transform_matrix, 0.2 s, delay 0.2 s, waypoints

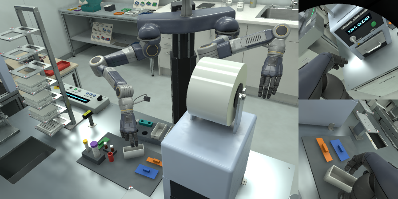R 496 -323 91, 0 1 -100, 100 7 0, 49, tips 15 15 124, 24 79 125, 7 78 125, -10 40 66, -21 39 59. L 462 269 305, 0 0 -100, -87 50 0, 96, tips 15 12 123, 21 -106 124, 4 -106 125, -13 -107 122, -28 -104 102. Base. Camera 1340 -207 898, -82 -2 -57, 3 100 -8
right matrix: -0.068 0.998 -0.005 0.496 0.998 0.068 0.006 -0.323 0.006 -0.004 -1.000 0.091; gripper: 0.049; thumb: 0.015 0.015 0.124; index: 0.024 0.079 0.125; middle: 0.007 0.078 0.125; ring: -0.010 0.040 0.066; little: -0.021 0.039 0.059
left matrix: -0.499 -0.867 -0.002 0.462 -0.867 0.499 0.001 0.269 0.001 0.002 -1.000 0.305; gripper: 0.096; thumb: 0.015 0.012 0.123; index: 0.021 -0.106 0.124; middle: 0.004 -0.106 0.125; ring: -0.013 -0.107 0.122; little: -0.028 -0.104 0.102
base: 0.000 0.000 0.000

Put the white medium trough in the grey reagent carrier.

right matrix: -0.129 0.992 0.006 0.517 0.992 0.129 0.005 -0.331 0.004 0.006 -1.000 0.082; middle: 0.007 0.079 0.125; ring: -0.010 0.040 0.065; little: -0.022 0.039 0.059
left matrix: -0.496 -0.868 -0.002 0.462 -0.868 0.496 0.001 0.269 0.000 0.003 -1.000 0.305
